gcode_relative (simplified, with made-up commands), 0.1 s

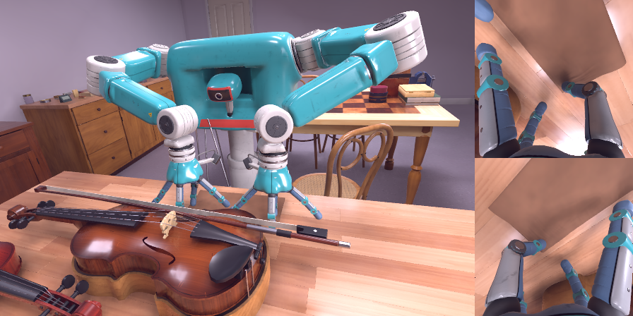R 470 16 19, 10 1 -100, 99 13 10, 37, tips 0 -25 123, 96 0 109, 0 25 123, -92 0 112. L 471 227 19, 10 0 -99, -99 -14 -10, 37, tips 0 25 123, 95 0 110, 0 -25 123, -96 0 108. Camera 953 338 390, -85 -32 -41, -32 94 -9

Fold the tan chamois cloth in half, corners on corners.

T1 G91 G1 X1.5 Y-0.6 Z-0.9 A0.2 B-0.7 C0.0 S36.3
T2 G91 G1 X1.2 Y-0.5 Z-1.3 A0.2 B-0.3 C-0.1 S36.7
